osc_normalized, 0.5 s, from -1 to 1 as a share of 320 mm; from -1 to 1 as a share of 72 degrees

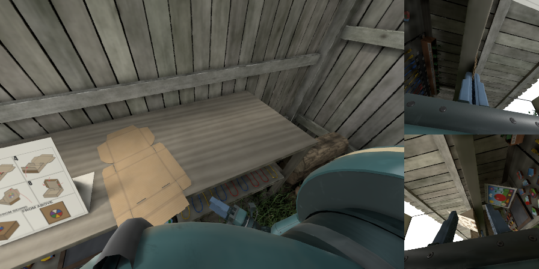R 295 -161 818, 84 55 0, 1 -1 -100, 55. L 339 157 821, 95 -32 1, -1 0 100, 3. Base. Camera 105 -33 1408, 67 -29 -69, -39 -92 0

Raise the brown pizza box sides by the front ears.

[0.000, 0.000, 0.000, 0.000, 0.000, 0.000, 0.01, -0.013, -0.029, 0.005, 0.004, -0.001, -0.074, 0.97, 0.000, 0.000, 0.000]
